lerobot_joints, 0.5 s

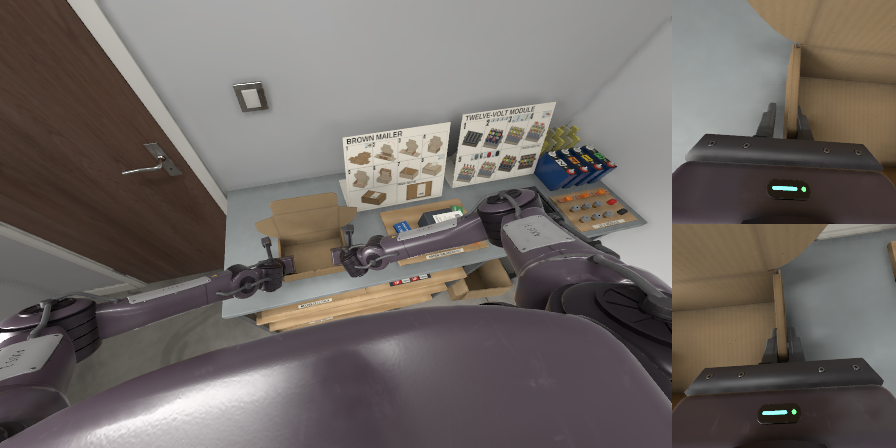R joints 55 35 -114 93 -8 -54 117, 466 -119 28, 59 -1 -81, -3 -100 -1, 9. L joints 44 38 -99 93 -6 -52 101, 469 113 27, 57 -2 -82, -3 -100 1, 22. Torso joints 883. Base. Head -12 58. Camera 121 -14 779, 52 -11 -85, -21 -98 0
{"right_j1.pos": 55.0, "right_j2.pos": 35.3, "right_j3.pos": -113.5, "right_j4.pos": 93.3, "right_j5.pos": -7.8, "right_j6.pos": -54.5, "right_j7.pos": 116.7, "right_grip.pos": 8, "left_j1.pos": 44.5, "left_j2.pos": 38.0, "left_j3.pos": -99.3, "left_j4.pos": 92.6, "left_j5.pos": -6.3, "left_j6.pos": -52.3, "left_j7.pos": 101.4, "left_grip.pos": 20, "t1.pos": 882.6, "forward.pos": 0.0, "left.pos": 0.0, "turn_left.pos": 0.0, "pan.pos": -12.1, "tilt.pos": 58.0}

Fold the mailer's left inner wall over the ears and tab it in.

{"right_j1.pos": 55.1, "right_j2.pos": 35.4, "right_j3.pos": -114.2, "right_j4.pos": 92.5, "right_j5.pos": -6.8, "right_j6.pos": -54.2, "right_j7.pos": 116.5, "right_grip.pos": 6, "left_j1.pos": 44.4, "left_j2.pos": 36.2, "left_j3.pos": -102.0, "left_j4.pos": 88.1, "left_j5.pos": -3.1, "left_j6.pos": -49.8, "left_j7.pos": 100.8, "left_grip.pos": 18, "t1.pos": 881.6, "forward.pos": 0.0, "left.pos": 0.0, "turn_left.pos": 0.0, "pan.pos": -12.0, "tilt.pos": 58.0}
